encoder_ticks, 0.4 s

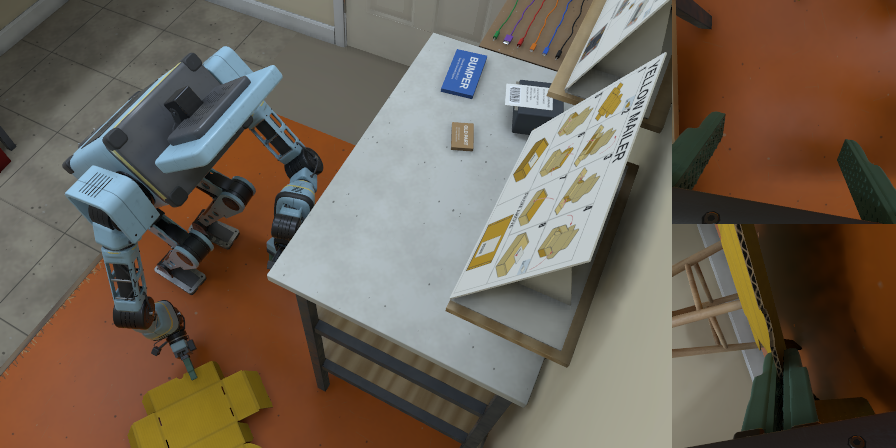R joints 61 30 -119 57 -31 -92 -102, 326 -413 90, 79 -51 -33, -28 18 -94, 3. L joints 92 3 -60 96 48 -104 -26, 512 -59 417, -3 -17 -98, -99 13 1, 88. Torso joints 15. Base. Camera 1108 -653 1951, -30 45 -84, 87 50 -4
2746,2386,691,2696,1698,997,892,3,3100,2083,1366,3141,2597,864,1757,88,15,0,0,2048

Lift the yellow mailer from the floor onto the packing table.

2778,2447,686,2823,1684,954,856,0,3100,2083,1366,3141,2597,864,1757,88,15,0,0,2048
